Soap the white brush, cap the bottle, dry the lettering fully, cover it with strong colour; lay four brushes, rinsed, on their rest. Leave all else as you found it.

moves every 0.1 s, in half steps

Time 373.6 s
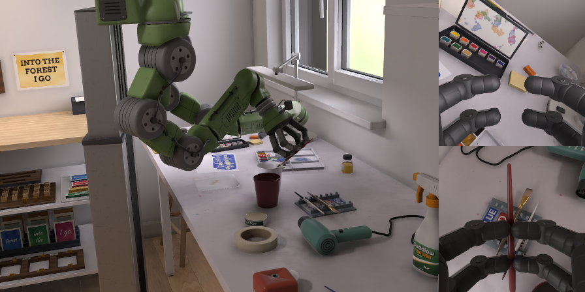C516 R551622640550579464427515433000t520492630i518507630m482508630r482490630e468608618 L533634781460534585570451552021t518518630i518482631m482482631r482518631e482610715

R544554468528536534500
R544554479527530533500
R542550492525524531500
R541546501525520528500e571480509
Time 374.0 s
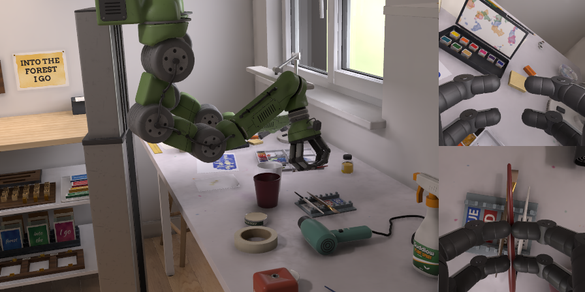C516 R561634635519595473411505455000t520492630i518507630m482508630r482490630e484605623 L533634781460534585570451552021t518518630i518482631m482482631r482518631e482610715

R540546509523518525500e569480507
R538544513521516524500e568482506
R535540513520512523500e565484503
R530534513517510520500
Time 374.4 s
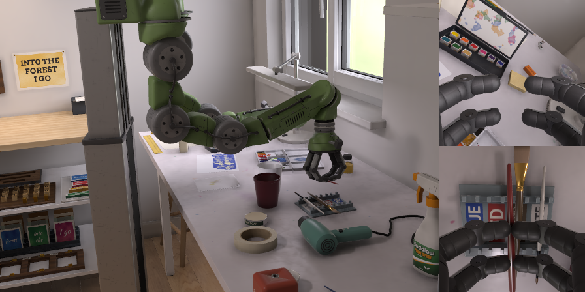C516 R569644638496599488406493467000t520492630i518507630m482508630r482490630e499600624 L533634781460534585570451552021t518518630i518482631m482482631r482518631e482610715

R521524510513508513500
R513514507508506506500
R504506504504502501500
hold
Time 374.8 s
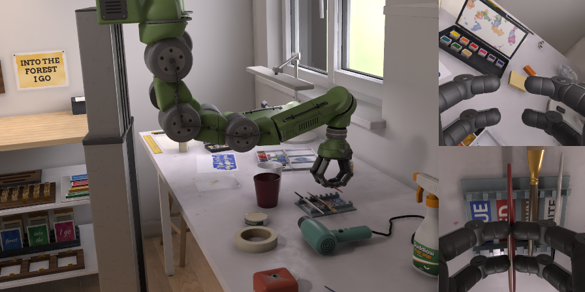C516 R572648640489599495405488470000t520492630i518507630m482508630r482490630e506599624 L533634781460534585570451552021t518518630i518482631m482482631r482518631e482610715

R497498500500500500500
hold
hold
R500504497
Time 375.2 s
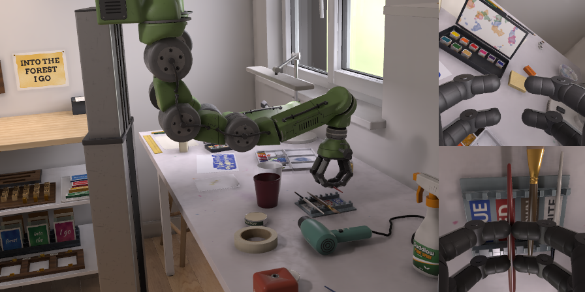C516 R572648640488599495405487471000t520492630i518507630m482508630r482490630e506599624 L533634781460534585570451552021t518518630i518482631m482482631r482518631e482610715

R500512497
R499522496501498499500t498516488i501473474m501473479r501529476
R497530494
R499530496
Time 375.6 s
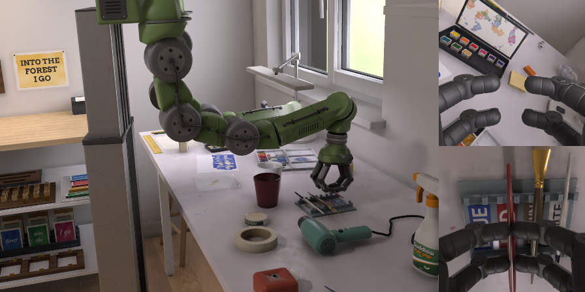C516 R572653639489599496406488470000t518492630i518507630m482509630r482491630e505602624 L533634781460534585570451552021t518518630i518482631m482482631r482518631e482610715

R500526497
R500522497
R499516499
R499510499
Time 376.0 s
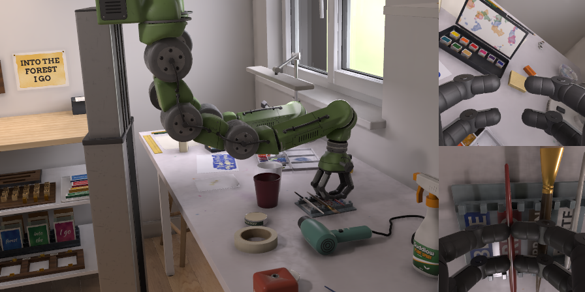C516 R573658639489599496406488470000t517491630i518507630m482509630r482491630e505604623 L533634781460534585570451552021t518518630i518482631m482482631r482518631e482610715

R497506500
hold
hold
hold
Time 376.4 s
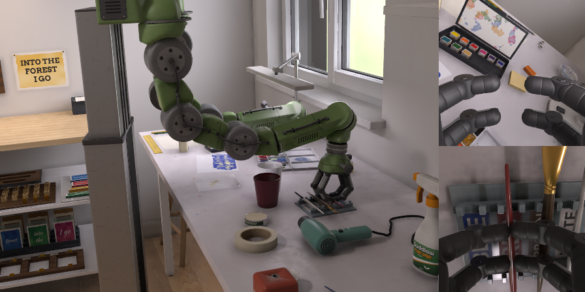C516 R573659639489599496405488470000t517491630i518507630m482509630r482491630e505605623 L533634781460534585570451552021t518518630i518482631m482482631r482518631e482610715

Rt501509495i501484489m501484491r501517490
Rt500500501i500499500m500499500r500501500
Rt500499500i500501500m500501500r500499500
Rt500498500i500502500
